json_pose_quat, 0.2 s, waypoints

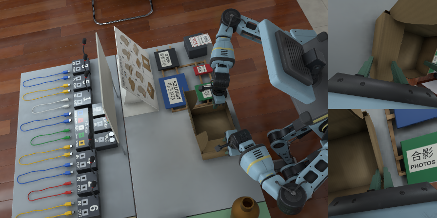R 478 -185 834, 13 -1 -99, -2 -100 1, 9. L 489 65 853, 16 -36 -92, -7 -93 35, 50. Base. Camera 773 825 2407, -2 -56 -83, -98 18 -10
{"right": {"position": [0.478, -0.185, 0.834], "rotation": [0.006, 0.998, -0.009, 0.067], "gripper": 0.009}, "left": {"position": [0.489, 0.065, 0.853], "rotation": [0.182, 0.979, -0.022, 0.085], "gripper": 0.050}, "base": [0.000, 0.000, 0.000]}

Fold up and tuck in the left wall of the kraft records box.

{"right": {"position": [0.479, -0.184, 0.825], "rotation": [0.008, 0.998, -0.010, 0.066], "gripper": 0.000}, "left": {"position": [0.490, 0.061, 0.828], "rotation": [0.120, 0.989, -0.014, 0.085], "gripper": 0.042}}
